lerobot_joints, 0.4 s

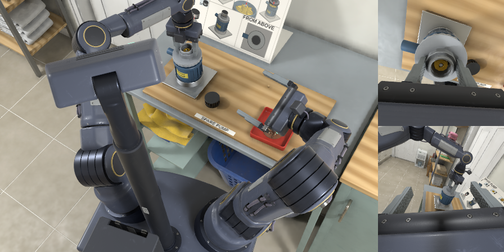R joints 19 -9 -7 132 69 79 25, 331 -140 362, 37 92 -7, 85 -31 42, 110. L joints 12 54 42 63 -52 83 -153, 600 167 162, 0 0 -100, -4 -100 0, 55. Torso joints 567. Camera -342 -284 1244, 50 26 -83, 35 -93 -8
{"right_j1.pos": 19.4, "right_j2.pos": -8.9, "right_j3.pos": -7.0, "right_j4.pos": 132.2, "right_j5.pos": 68.8, "right_j6.pos": 79.2, "right_j7.pos": 25.2, "right_grip.pos": 100, "left_j1.pos": 11.8, "left_j2.pos": 54.5, "left_j3.pos": 41.5, "left_j4.pos": 63.1, "left_j5.pos": -52.1, "left_j6.pos": 83.1, "left_j7.pos": -152.8, "left_grip.pos": 50, "t1.pos": 567.3}

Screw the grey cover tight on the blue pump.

{"right_j1.pos": 19.4, "right_j2.pos": -8.9, "right_j3.pos": -7.0, "right_j4.pos": 132.2, "right_j5.pos": 68.8, "right_j6.pos": 79.2, "right_j7.pos": 25.2, "right_grip.pos": 100, "left_j1.pos": 11.8, "left_j2.pos": 54.6, "left_j3.pos": 41.7, "left_j4.pos": 62.9, "left_j5.pos": -52.2, "left_j6.pos": 83.3, "left_j7.pos": -154.2, "left_grip.pos": 69, "t1.pos": 567.3}
